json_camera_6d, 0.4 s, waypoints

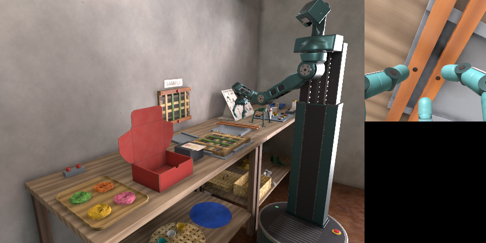R 467 -45 1852, 2 97 23, -68 18 -71, 46, tips 0 -31 153, 27 16 153, -27 16 153. Base. Camera 492, -3 -97 -23
{"arm": {"position": [0.467, -0.045, 1.852], "rotation": [0.737, 0.136, -0.662, -0.676, 0.183, -0.714], "gripper": 0.046, "thumb": [0.000, -0.031, 0.153], "index": [0.027, 0.016, 0.153], "middle": [-0.027, 0.016, 0.153]}, "base": [0.000, 0.000, 0.000]}

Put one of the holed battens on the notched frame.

{"arm": {"position": [0.466, -0.045, 1.851], "rotation": [0.731, 0.139, -0.668, -0.682, 0.194, -0.705], "gripper": 0.046, "thumb": [0.000, -0.031, 0.153], "index": [0.027, 0.016, 0.152], "middle": [-0.027, 0.016, 0.153]}, "base": [-0.009, 0.000, 0.019]}
